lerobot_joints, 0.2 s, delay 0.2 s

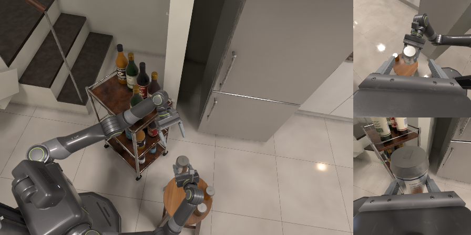R joints 49 32 91 83 -89 -32, 635 -175 872, 33 81 -48, 92 -38 0, 65. L joints 97 5 38 70 -105 -49, 637 -89 1036, -11 -76 -64, -99 14 0, 92. Torso joints 434. Camera 257 -437 2060, 38 36 -85, 79 -61 10
{"right_j1.pos": 49.4, "right_j2.pos": 32.5, "right_j3.pos": 90.7, "right_j4.pos": 82.6, "right_j5.pos": -89.2, "right_j6.pos": -31.7, "right_grip.pos": 59, "left_j1.pos": 97.0, "left_j2.pos": 4.6, "left_j3.pos": 38.1, "left_j4.pos": 70.2, "left_j5.pos": -105.1, "left_j6.pos": -49.3, "left_grip.pos": 84, "t1.pos": 433.8}

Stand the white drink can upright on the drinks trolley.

{"right_j1.pos": 58.2, "right_j2.pos": 31.0, "right_j3.pos": 81.1, "right_j4.pos": 90.1, "right_j5.pos": -96.7, "right_j6.pos": -38.2, "right_grip.pos": 50, "left_j1.pos": 97.0, "left_j2.pos": 4.6, "left_j3.pos": 38.3, "left_j4.pos": 70.2, "left_j5.pos": -105.1, "left_j6.pos": -49.2, "left_grip.pos": 84, "t1.pos": 433.9}
